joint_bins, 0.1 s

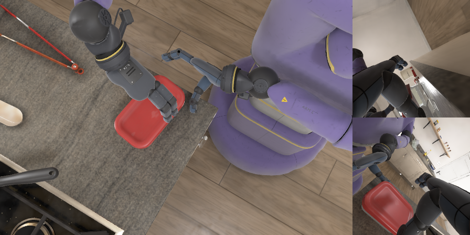R joints 34 78 -32 110 113 -61 -67, 415 -343 1045, 21 8 -97, 14 98 11, 83, tips 17 -31 90, 26 113 92, 7 113 92. L joints 46 -15 -93 76 -13 -24 -20, 332 -313 944, 79 -52 -32, 55 84 0, 83, tips 15 31 91, 26 -113 92, 7 -113 92. Torso joints 410. Camera 563 -186 1799, -19 -10 -98, -51 86 1

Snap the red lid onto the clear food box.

126 137 132 129 139 127 123 255 128 128 128 128 128 128 128 128 128 126 131 126 139 127 120 127 255 129 128 129 128 128 128 128 128 128 128
